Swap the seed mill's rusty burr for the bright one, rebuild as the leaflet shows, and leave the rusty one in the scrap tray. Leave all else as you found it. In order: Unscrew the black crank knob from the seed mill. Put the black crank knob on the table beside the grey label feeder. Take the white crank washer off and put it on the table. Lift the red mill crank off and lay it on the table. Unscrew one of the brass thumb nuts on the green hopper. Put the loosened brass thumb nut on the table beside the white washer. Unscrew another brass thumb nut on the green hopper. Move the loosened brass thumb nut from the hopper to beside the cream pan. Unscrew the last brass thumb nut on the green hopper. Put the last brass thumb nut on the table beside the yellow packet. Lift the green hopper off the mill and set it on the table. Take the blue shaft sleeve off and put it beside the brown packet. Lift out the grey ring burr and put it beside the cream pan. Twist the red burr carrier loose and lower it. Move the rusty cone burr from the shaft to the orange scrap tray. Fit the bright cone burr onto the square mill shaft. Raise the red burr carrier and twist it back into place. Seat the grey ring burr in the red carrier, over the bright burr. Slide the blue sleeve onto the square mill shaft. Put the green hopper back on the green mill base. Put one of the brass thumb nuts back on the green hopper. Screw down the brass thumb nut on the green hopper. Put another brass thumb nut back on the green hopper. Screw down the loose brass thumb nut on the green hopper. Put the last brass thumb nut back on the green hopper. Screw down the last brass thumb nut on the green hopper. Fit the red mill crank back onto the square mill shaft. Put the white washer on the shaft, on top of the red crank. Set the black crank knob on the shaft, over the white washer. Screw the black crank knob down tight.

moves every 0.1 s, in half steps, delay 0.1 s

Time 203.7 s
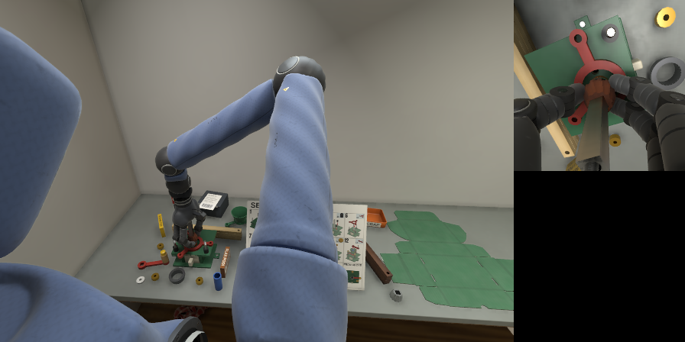C530 R436675411502600502452502412024t500473675i515520677m485520677e525530389

R502496500515500493500e469478496
hold
R493494497485500507500
R500496500479500510500
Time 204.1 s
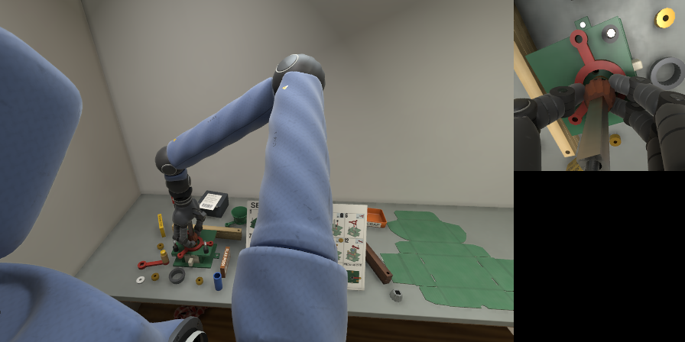C530 R436675411502600501452502412024t500473675i515520677m485520677e524529388

R502496500517500493500
R495494497521500490500
R493494497485500507500
R500496500479500510500
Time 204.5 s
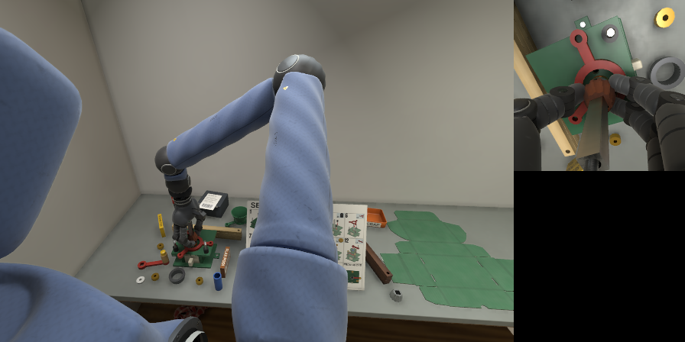C530 R436674411502600501452502412024t500474675i515520677m485520677e525529388

R502496500515498493500
R495494497521498490500
R493494497485500507500e525514501
R500496500479502510500
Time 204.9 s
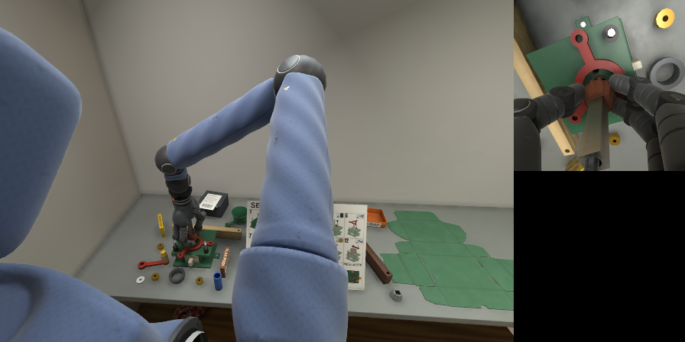C530 R436674411502600501453502412024t500474675i515520677m485520677e525529388

R502496500515500493500
hold
R493494497485500507500
R500496500479500510500
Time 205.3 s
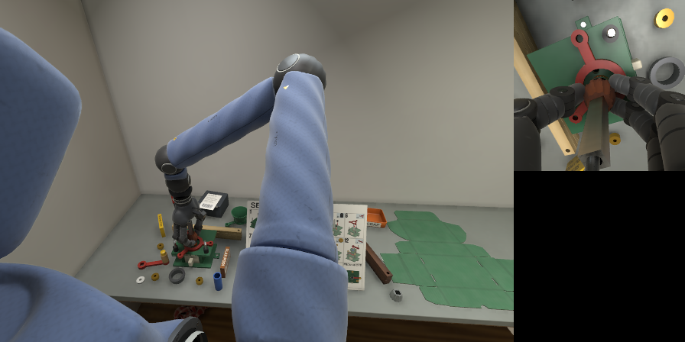C530 R436674411502600501453502412024t500474675i515520677m485520677e525529388

R502496500517500493500
R495494497521500490500
R493494497483500507500e527520503
R500496500474500513500
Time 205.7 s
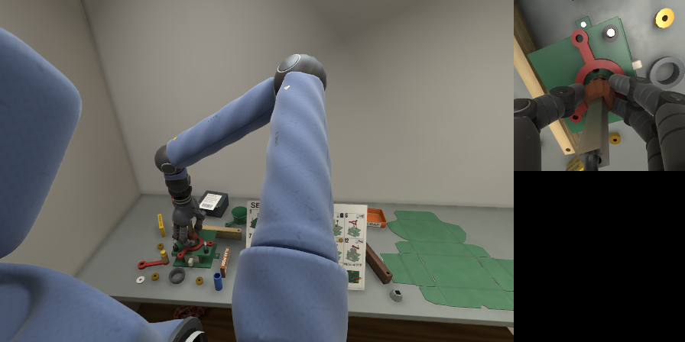C530 R436673411502600501452502412024t500474675i515520677m485520677e525529388

R502496502498500502500
R498496498513500493500
R495494497509500494500
R495494497
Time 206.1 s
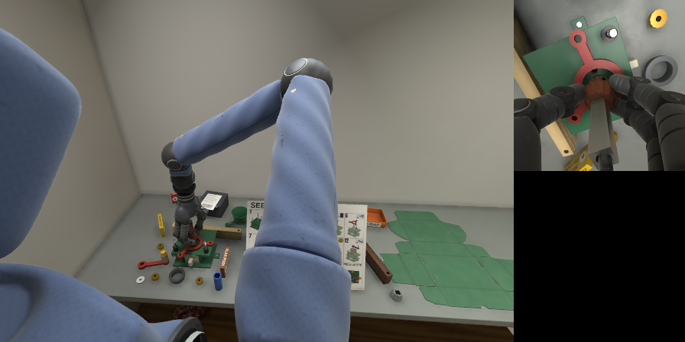C530 R436673412500600498452499412024t500474675i515520677m485520677e524528388

hold
hold
R500500498489500506500
R498502498483500509500
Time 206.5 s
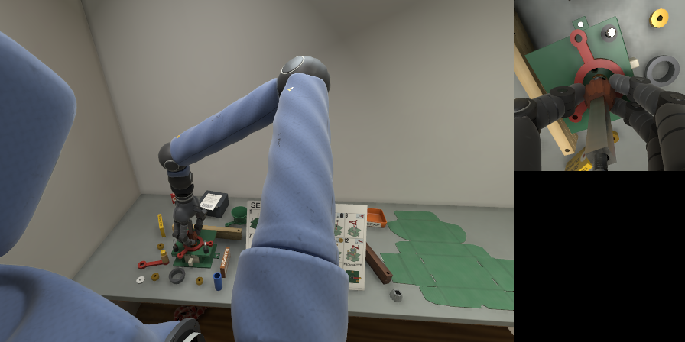C530 R436673412500600498452498412024t500474675i515520677m485520677e526529388

R498500498507500497500e484490499
R495498495531500482500e438460495
R493494495505500495500
R498494500474500513500
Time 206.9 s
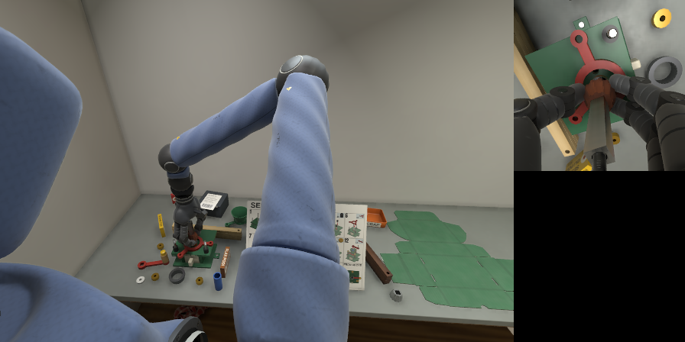C530 R436674411504600504453505412024t500473676i515519677m485519677e522527388

R502496502497500505500
R500496498526500487500
R495494495504500497500e489490498
R496494499474500513500e547528503
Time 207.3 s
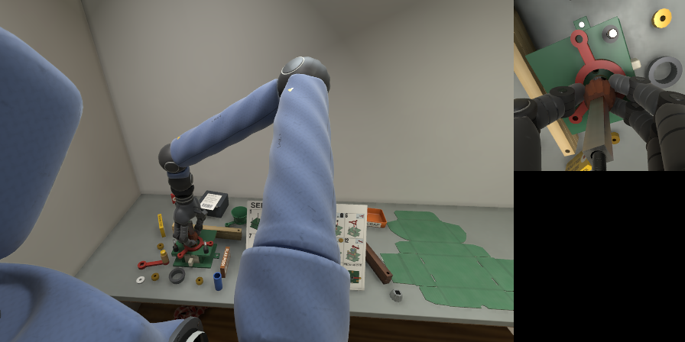C530 R436674411503600504453505412024t500473675i515519677m485520677e522527388

R502494500494500503500
R500496498526500487500
R493494497507500497500
R496494499476500513500
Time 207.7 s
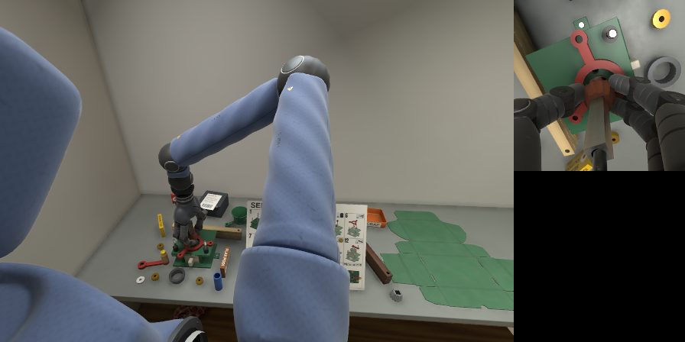C530 R436673411503600504453505412024t500473675i515519677m485520677e523527388

R502496500494500503500
R500496498526500487500e448468496
R493494497506500497500
R496492499474500513500
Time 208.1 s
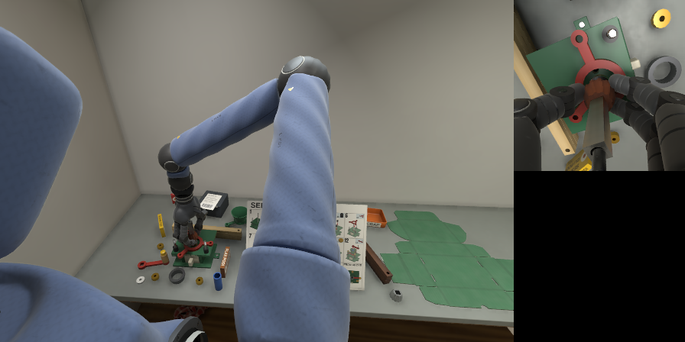C530 R436673411503600504453505412024t500473675i515519677m485520677e523527388

R502496500494500503500
R500496498526500487500
R493494497506500497500e487492498
R496494499474500513500
